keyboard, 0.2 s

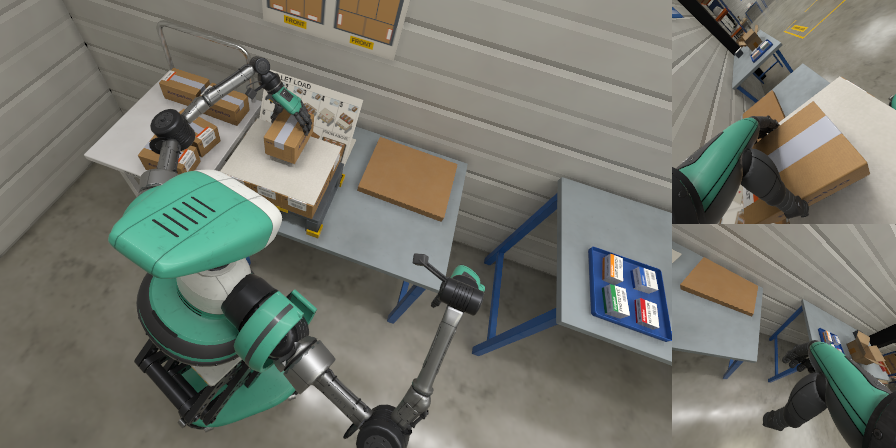R 359 794 300, 0 100 -1, 70 1 71, 80, tips 15 -1 125, 21 94 126, 4 94 125, -13 95 122, -27 96 107. L -70 895 924, 0 100 -1, -94 1 35, 96, tips 15 14 121, 21 -113 119, 4 -112 123, -12 -112 119, -28 -105 102. Base. Camera 1160, 9 85 51, 99 -11 0

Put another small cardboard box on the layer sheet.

L> d1 f19 w1 k1 q1
